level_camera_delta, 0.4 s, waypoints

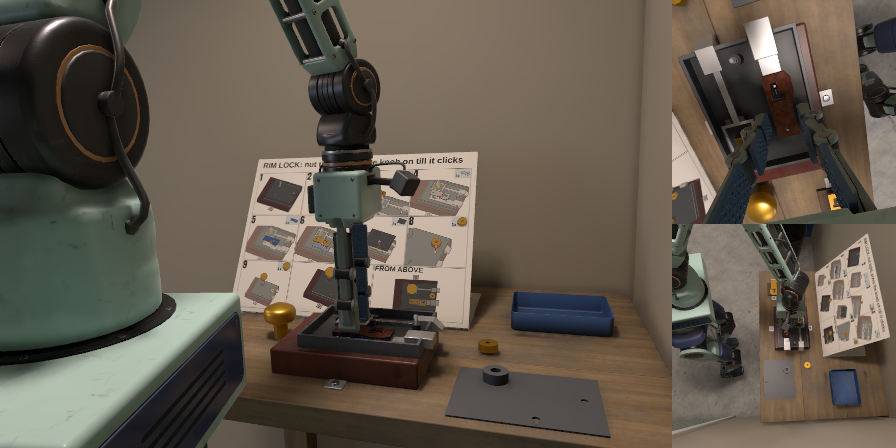R 13 225 675, 0 100 -1, -34 -1 -94, 33. Base. Camera 304, -1 16 99, 100 5 0

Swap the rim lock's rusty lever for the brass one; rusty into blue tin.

R501511500501501500500 B500500500
